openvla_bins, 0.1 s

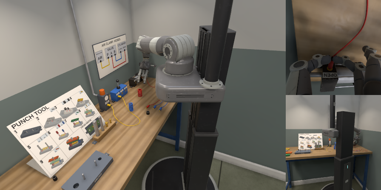R 19 -159 1599, -6 92 39, -33 35 -88, 3, tips 0 -19 157, 30 97 175, 0 8 160, -30 94 176. Base. Camera 693, -6 -87 -50

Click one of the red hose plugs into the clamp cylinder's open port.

127 127 128 128 128 128 0 128 128 128 128 128 128 128 128 128 128 128 128 128 128 128
